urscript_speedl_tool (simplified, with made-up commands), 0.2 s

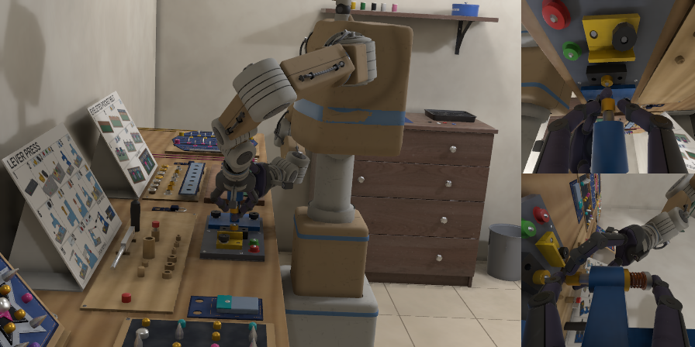R -34 429 1550, -51 0 -86, 0 -100 1, 126, tips 0 -73 147, 0 71 148. L -38 475 1539, -1 77 63, -100 0 -1, 25, tips 0 22 146, 0 -20 146. Base. Camera 562, 1 24 97, 100 -5 0

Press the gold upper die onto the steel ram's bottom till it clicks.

right: speedl(in_tool([0.000, 0.000, 0.000, 0.00, 0.00, 0.00]), a=5)
right: rq_move(0)
right: set_thumb([0.000, 0.006, 0.001])
right: set_index([0.000, 0.000, 0.000])
left: speedl(in_tool([0.000, 0.000, 0.000, 0.00, 0.00, 0.00]), a=5)
left: rq_move(199)
left: set_thumb([0.000, 0.000, 0.000])
left: set_index([0.000, 0.000, 0.000])
set_base([0.000, 0.000, 0.00])
